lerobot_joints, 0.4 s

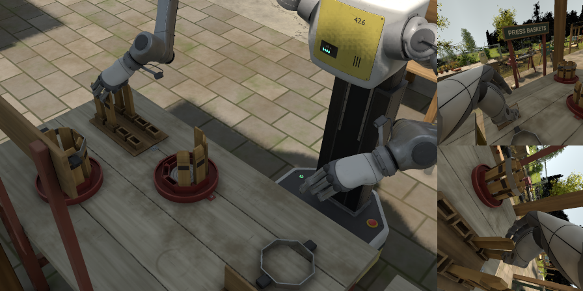R joints 87 79 -118 106 30 -54 68, 673 -516 154, 1 -57 -82, 100 3 0, 32, tips 15 27 134, 25 75 135, 6 75 135, -11 75 131. L joints 37 83 -35 122 69 -31 51, 646 290 302, 20 -51 -83, -93 17 -33, 24, tips 14 -22 134, 17 -79 135, 7 -47 80, -11 -44 71. Torso joints 707. Base. Camera 1287 653 1048, -52 -54 -66, -72 69 1
{"right_j1.pos": 86.9, "right_j2.pos": 79.0, "right_j3.pos": -118.5, "right_j4.pos": 106.4, "right_j5.pos": 30.3, "right_j6.pos": -54.2, "right_j7.pos": 67.7, "right_grip.pos": 31, "right_thumb_x.pos": 14.7, "right_thumb_y.pos": 26.9, "right_thumb_z.pos": 133.8, "right_index_x.pos": 25.3, "right_index_y.pos": 74.9, "right_index_z.pos": 134.9, "right_middle_x.pos": 6.0, "right_middle_y.pos": 74.9, "right_middle_z.pos": 135.2, "right_ring_x.pos": -11.3, "right_ring_y.pos": 75.4, "right_ring_z.pos": 131.2, "left_j1.pos": 37.2, "left_j2.pos": 82.8, "left_j3.pos": -35.0, "left_j4.pos": 121.8, "left_j5.pos": 69.0, "left_j6.pos": -31.0, "left_j7.pos": 51.2, "left_grip.pos": 24, "left_thumb_x.pos": 13.9, "left_thumb_y.pos": -22.1, "left_thumb_z.pos": 133.9, "left_index_x.pos": 16.7, "left_index_y.pos": -78.9, "left_index_z.pos": 135.5, "left_middle_x.pos": 6.6, "left_middle_y.pos": -46.6, "left_middle_z.pos": 80.1, "left_ring_x.pos": -11.0, "left_ring_y.pos": -43.6, "left_ring_z.pos": 70.9, "t1.pos": 706.5, "forward.pos": 0.0, "left.pos": 0.0, "turn_left.pos": 0.0}

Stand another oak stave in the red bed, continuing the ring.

{"right_j1.pos": 86.9, "right_j2.pos": 79.0, "right_j3.pos": -118.4, "right_j4.pos": 106.4, "right_j5.pos": 30.3, "right_j6.pos": -54.2, "right_j7.pos": 67.7, "right_grip.pos": 26, "right_thumb_x.pos": 15.7, "right_thumb_y.pos": 31.9, "right_thumb_z.pos": 134.8, "right_index_x.pos": 27.3, "right_index_y.pos": 70.9, "right_index_z.pos": 134.9, "right_middle_x.pos": 7.0, "right_middle_y.pos": 70.9, "right_middle_z.pos": 135.2, "right_ring_x.pos": -11.3, "right_ring_y.pos": 75.3, "right_ring_z.pos": 131.2, "left_j1.pos": 37.2, "left_j2.pos": 82.8, "left_j3.pos": -35.0, "left_j4.pos": 121.8, "left_j5.pos": 69.0, "left_j6.pos": -31.0, "left_j7.pos": 51.2, "left_grip.pos": 24, "left_thumb_x.pos": 13.8, "left_thumb_y.pos": -22.7, "left_thumb_z.pos": 134.0, "left_index_x.pos": 16.7, "left_index_y.pos": -78.4, "left_index_z.pos": 135.3, "left_middle_x.pos": 6.6, "left_middle_y.pos": -46.8, "left_middle_z.pos": 80.4, "left_ring_x.pos": -11.0, "left_ring_y.pos": -43.9, "left_ring_z.pos": 70.6, "t1.pos": 706.5, "forward.pos": 0.0, "left.pos": 0.1, "turn_left.pos": 0.0}
